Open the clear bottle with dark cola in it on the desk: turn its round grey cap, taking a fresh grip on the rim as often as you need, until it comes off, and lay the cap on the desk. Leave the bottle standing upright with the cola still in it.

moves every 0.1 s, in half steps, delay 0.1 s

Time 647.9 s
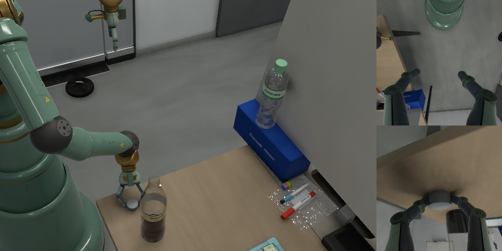C546 R482760422511585449598500521024t500483596i500517596e440682413 L464685500500600500472500596050t500531596i500470597e429656552

hold
hold
R498498501
hold
hold
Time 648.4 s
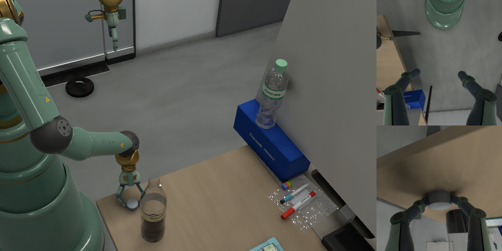C546 R482760422511585449598500521024t500483596i500517596e440682413 L464685500500600500472500596050t500531596i500470597e429656552

Rt500510497i500484495
Rt500499500i500499500
Rt500498500i500502500
R498496501t500496500i500504500
R498488501t500490500i500510500
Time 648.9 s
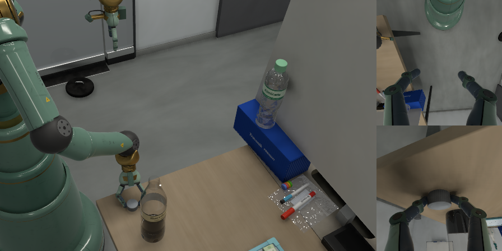C546 R482760422511585449598500521028t500480596i500519597e440682413 L464685500500600500472500596050t500531596i500470597e429656552

R498476501t500489500i500511500
R494458505t500492500
R489440510i500504500e510466471
R484428517
R478424524
